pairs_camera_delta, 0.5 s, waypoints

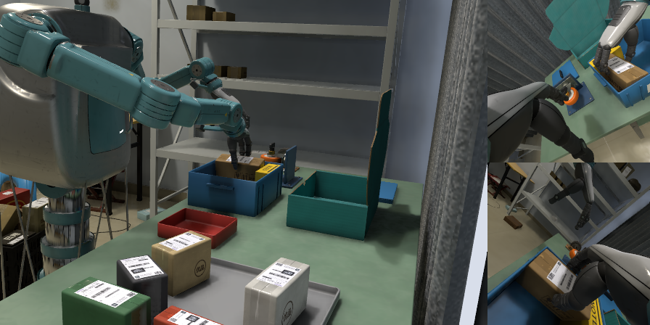R -12 -7 1456, 6 90 44, 35 -43 83, 52, tips 16 14 124, 21 81 125, 4 81 125. L -54 -119 1625, -5 97 23, -98 -10 19, 96, tips 15 12 123, 21 -106 124, 4 -106 125. Base. Camera 1229, 5 -97 -23

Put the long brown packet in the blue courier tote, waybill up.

R: position x=-1 y=+13 z=+4 rotation rx=+0.0 ry=+0.0 rz=-0.1 grip=+2 thumb thumb_x=+0 thumb_y=-1 thumb_z=+0 index index_x=+0 index_y=+1 index_z=+0 middle middle_x=+0 middle_y=+1 middle_z=+0 | L: position x=+0 y=+0 z=+0 | base forward=+0 left=+0 turn_left=+0.0
